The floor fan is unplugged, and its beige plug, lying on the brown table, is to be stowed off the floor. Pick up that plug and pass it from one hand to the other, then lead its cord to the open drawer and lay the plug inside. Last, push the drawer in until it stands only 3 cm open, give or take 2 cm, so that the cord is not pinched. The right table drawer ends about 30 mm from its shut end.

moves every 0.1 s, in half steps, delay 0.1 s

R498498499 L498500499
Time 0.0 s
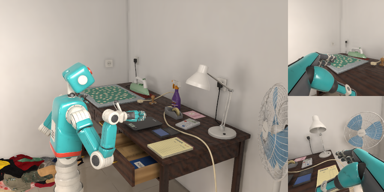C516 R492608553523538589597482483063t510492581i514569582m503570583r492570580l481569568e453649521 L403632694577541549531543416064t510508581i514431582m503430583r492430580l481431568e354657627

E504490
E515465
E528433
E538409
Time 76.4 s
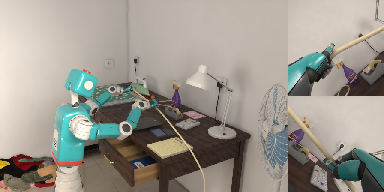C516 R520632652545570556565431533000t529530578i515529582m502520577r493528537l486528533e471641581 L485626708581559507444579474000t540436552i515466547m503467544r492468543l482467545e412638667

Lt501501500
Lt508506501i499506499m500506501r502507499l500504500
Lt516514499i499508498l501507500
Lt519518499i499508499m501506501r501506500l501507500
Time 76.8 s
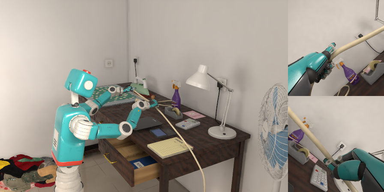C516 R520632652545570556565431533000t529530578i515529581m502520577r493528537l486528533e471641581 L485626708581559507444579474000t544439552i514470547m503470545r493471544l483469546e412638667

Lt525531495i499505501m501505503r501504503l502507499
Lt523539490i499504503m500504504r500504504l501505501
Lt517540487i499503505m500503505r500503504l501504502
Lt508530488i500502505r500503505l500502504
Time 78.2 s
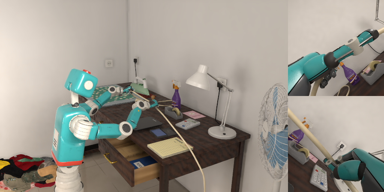C516 R520632652545570556565431533000t528530577i515529581m502520577r493528537l486528533e471641581 L485625707581559507445579474010t578498537i513480554m504478552r494480551l485479552e412638667

hold
R503500487 L487496503498500499500t496476510i502486496m499489498r498489496l497493493
R509502476 L480494512498502496500t482453515l496491489
R513504472 L476494516498502496500t464443513i501494497m500497500r499496499l497493499
R516504472 L476494516498500496500i500500499m500500499r500499500l498500500
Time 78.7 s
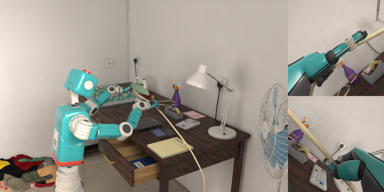C516 R521632650545569556564431534000t529530577i515529582m502520577r493528537l486528533e472642579 L484625709581558505445579474000t575477546i514469551m503469550r492471547l483473545e412638667

R516504474 L476492514i500501498r500500499l497501499
L485494503497500497500t489493499i500500498m500500498r500500498l497501498
Li500501497m500500497r500500498l498501498
Lt495498499i500500497
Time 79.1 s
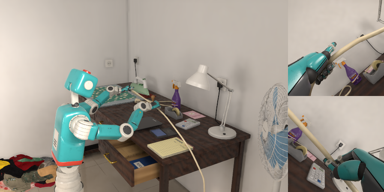C516 R523633648545570556564431533000t529530577i515529582m502520578r493528537l486528533e473642577 L482625712582557505446580474000t543437552i514469551m503470549r492471547l483472546e411636667

Lt496498500i500501498r500500498
Lt496498500i500500498m500500498
hold
Li500500499
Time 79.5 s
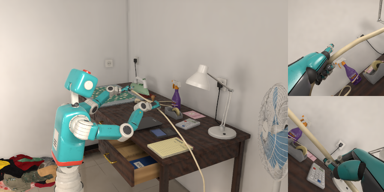C516 R523633648545570556564431533000t529530577i515529582m502520578r493528537l486528533e473642577 L482625712582557505446580473000t537435552i514470549m503470547r492471545l484472546e412636667

hold
R498496490 L490496499500500500500t501501500
R481480495497500495500 L487500503506494505500t502501500i500500499l498500499
R463460501492500491500 L482502506509488511500i500500498m500500498r500500499
R452448507491498489500 L481506507513486513500i500500497m500500497r500500498l498500498
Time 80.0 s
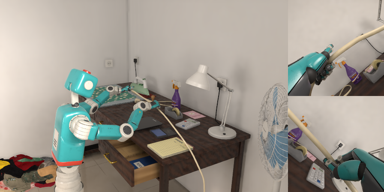C516 R521631647546570555563431534000t529530577i515529581m502520578r493528537l486528533e473642577 L482626712581558507445580474000t537434552i514470548m503470546r492471544l483472546e411636667

R447444510491496489500 L484508507514486514500t502501500i500500496m500499497r500500497
R446444512492498488500 L489510507514484514500t505502501m500499497l499500498
R446446512492498488500m500499499 L489510507514484514500t507503501i501500496m500499496r500500497l499501498
R443448512491498489500 L489510507516484516500i501500496m500499496r500499497
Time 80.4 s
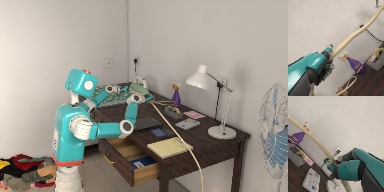C516 R512620649551569550557429540000t528531578i515528581m502518576r493528537l486528533e473638580 L478628716574565521440576475000t536434552i514470544m503470543r492471541l482472544e408638669

R442452514489496488500 L488508505516484516500m500499496r500499497l499500498
R439456517489496488500e490462518 L486508507516484516500i500499496m500499496r500499497l500500498
R436462520491498489500e490452518 L488510508516484516500m500499496r500499497
R434468523492498488500e487452518 L488512508516484516500i500499497m500499496l500500498
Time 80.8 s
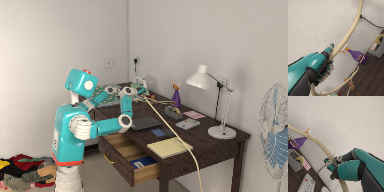C516 R501610653556569546550427547000t527531577i515528581m502517575r493528537l486528533e471631584 L476630719563569535435572476000t539435552i515470541m503470539r492470538l482473543e405638669

R433474527493498489500e483452517 L487512510516484516500i500499497r500499497
R433478527492496491500e478450523 L487512510516484516500i500499497m500498497l499500498
R431478526491496489500e472452521 L487512510516484516500i500499497
R431478526491498489500e465450523 L484512510513482516500r500499497l499500498
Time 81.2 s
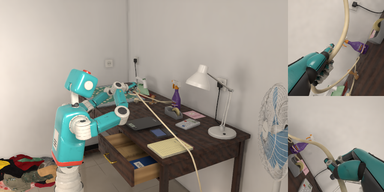C516 R488605658561567543544427552000t527531577i514528581m502517575r493528537l486528533e468621587 L473633722551571549430567476000t538435552i515469539m503471537r492471536l482473541e404639670

R431478526492498491500e460450524 L484512510513482516500
R431478526492498491500e453454526 L485514511516482516500l499500498
R435480524492498491500e451460521 L485512511514484514500
R459486515e466476513 L491506505508490509500r499499497l499500498
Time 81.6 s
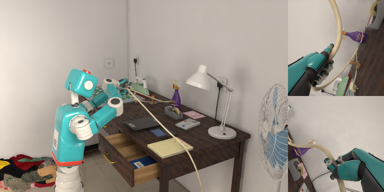C516 R474601664565565539538428557000t527531577i514528581m502517575r493528537l486528533e460610592 L470637726537571560425561474000t538434552i515469539m503471536r492471535l482473540e403640670

R482492503500498497500 Li500499497
hold
Ll500500498
Li500498498r500498497
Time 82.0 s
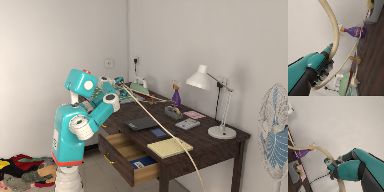C516 R469599667567564538536428559000t527531577i514528581m502517575r493528537l486528533e456606594 L469638727532570564424559473000t538434552i515469538m503471536r492471534l481474538e404640670

hold
Ll499500498
hold
hold
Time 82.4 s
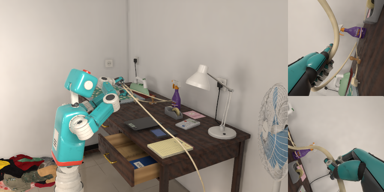C516 R469599667567564538536428559000t527531577i514528581m502517575r493528537l486528533e456606594 L469638727532570564424559473000t538434552i515469538m503471536r492471533l482474537e403640670

Lr500498497l500500498
hold
hold
hold
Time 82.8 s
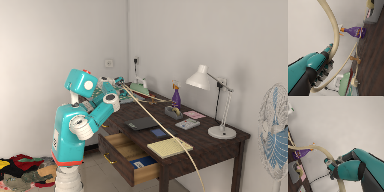C516 R469599667567564538536428559000t527531577i514528581m502517575r493528537l486528533e456606594 L469638727532570564424559473000t538434552i515469538m503471535r492471532l482474535e403640670

Ll499499499
hold
hold
Ll500499499
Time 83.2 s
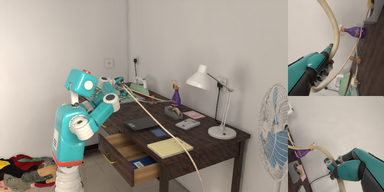C516 R469599667567564538536428559000t527531577i514528581m502517575r493528537l486528533e456606594 L469638727532570564424559473000t538434552i515469538m503471535r492472532l481474535e403640670

hold
R489508504497488497500 L496498499501494498500
R481518513494474495500e511504493 L495500506503492497500l499499499
R477526518494468492500e513502490 L497502510502490494500
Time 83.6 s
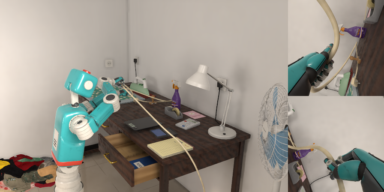C516 R469600667566564539533428561000t527531577i514528581m502517575r493528537l486528533e456607593 L469638727531570564425559472000t538434552i515469538m503471535r492472532l482473534e404640669

R476526516492466491500e512500492 L497500510501488493500
R475526518491466492500e509502492 L495500509501488493500
R475528518491466492500e505502497 L495498509499488494500l500499499
R476528519491466492500e504508501 L497500510499490494500
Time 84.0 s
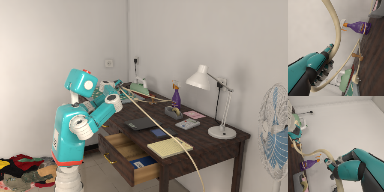C516 R464606672559563550513431571000t528531577i514527581m502517575r493528537l486528533e459606591 L469638731530569566429563467000t538434552i515469538m503471535r492472532l481473534e405641669

R476526519491466492500e504512501 L497498510502490494500
R475526518492466491500t487515493e505518504 L495500509502488494500
R475528518492464491500e502516507 L495500509501488493500
R476528519491464492500 L495498509501490493500
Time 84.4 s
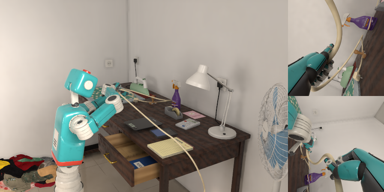C516 R459612676550563559491436576000t528531577i514527580m502517575r493528537l486528533e460608591 L468639734529568568435566462000t538434552i515469538m503471535r492472532l482473534e408640668

R477526518491466492500 L496498507499490494500
R483518512494478495500 L495498503501492496500
R490508502498490499500
hold
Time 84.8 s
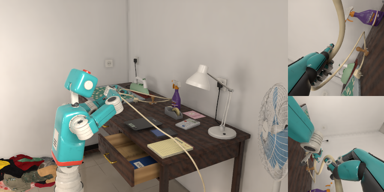C516 R455617681540565565472441576000t528531577i514526580m502517575r493528537l486528533e459609592 L468639737528567569440568458000t539435552i515469538m503471535r492472532l482473534e410639667

hold
hold
R485496496502490488500 L495490491507500501500
R474494494502480476500 L493482489514504502500
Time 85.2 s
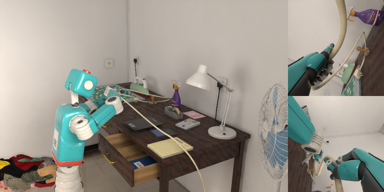C516 R455617681539564566470442575000t528531577i514526580m502517575r493528537l486528533e460610592 L468639737528566570440569459000t539435552i515469538m503471535r492472532l482473534e410639667

R470494493503476471500 L492478488517504501500
R468494494503476471500 L492478488518504500500
R468492494503476471500 L495478488518504500500
R468492494503476471500 L493478489517504501500
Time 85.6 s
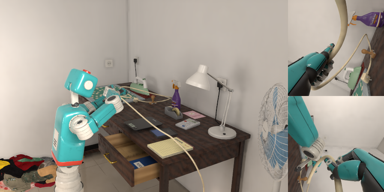C516 R449616680540555573447449568000t528531577i514526580m502517575r493528537l486528533e460608591 L467635735530557576438572470000t539435552i515469538m503471535r492472532l482473534e407641668

R470494493503476471500e494492501 L493480489516506500500
R468494492503476471500e493492502 L493480489517506498500
R467494493503476471500e489486501 L493478489518504500500
R470494493502478473500e483480504 L493480489516504500500
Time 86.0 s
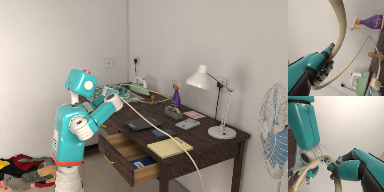C516 R443614680538545581427461556000t528531577i514526580m502517575r493528537l486528533e459605591 L467631734535548581436575483000t540435552i515469538m503471535r492472532l482473534e404642669

R480496493501486483500e486484501 L495486491510502501500
Re493494502
R494500495
hold
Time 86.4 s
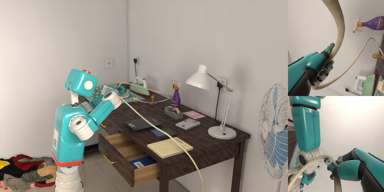C516 R441613680536540584419469550000t528531577i514526580m502517575r493528537l486528533e457602590 L466629733536543582435575489000t540435552i515469538m503471535r492472532l482473534e402642669

R495500496500498500500
hold
L497496497
L496496499
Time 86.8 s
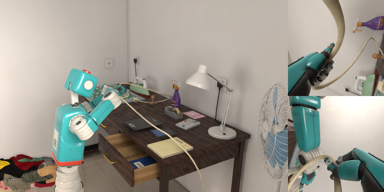C516 R441613680536540584419469550000t528531577i514526580m502517575r493528537l486528533e456602590 L466629733536544582435575488000t540435552i515469538m503471535r492472532l482473534e402642669

hold
hold
hold
R494496495 L497492495
R492486494e497490503 L497480495e511486496
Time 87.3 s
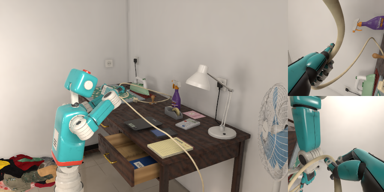C516 R441613680536541584419469550000t528531577i514526580m502517575r493528537l486528533e456602590 L466629734536544582435575488000t540435552i515469538m503471535r492472532l482473534e402642670

R492472494e496476502 L497466495e514468493
R495458493e490458499 L497454495e515454492
R495450493e478442498 L497446495501498498500e514448493
R494448495e470436498 L497442495e514446493
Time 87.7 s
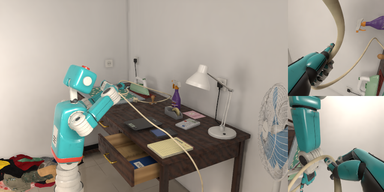C516 R440605680536540584419469550000t529531577i514526580m502517575r493528537l486528533e455596590 L466621734536543583435576488000t540435552i515469538m503471535r492472532l482473534e403636669

R494454495e476444501 L495448496e514450493
R495458493e483452502 L495454496e514452493
R497462495e486456501 L498458496e514452493
R497462495e487456503 L498458496e512452492
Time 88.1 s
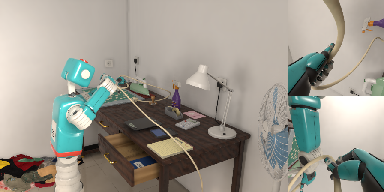C516 R440595680536541584419469550000t529531577i514526580m502517575r493528537l486528533e451584589 L466611734536543583436576489000t540435552i515469538m503471535r492472532l482473534e403625668

R495460493e487456503 L497456495l499499499e512450492
R495460493e487458503 L497456495e512450492
R495460493e487458503 L497456495e514450493
R495462493e489460504 L497456495e514450493
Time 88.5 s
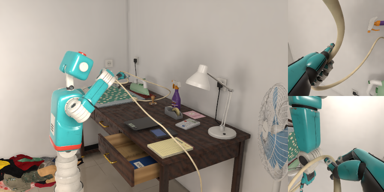C516 R440586680536540584419469550000t529531577i514526580m502517575r493528537l486528533e449574589 L466602734536543583436576489000t540435552i515469538m503471535r492472532l481472533e404615667

R497466495e496468505 L497462495e513452490
R497478495e505480507 L498476496e513462490
Re503494505 Le514478493
R497502495
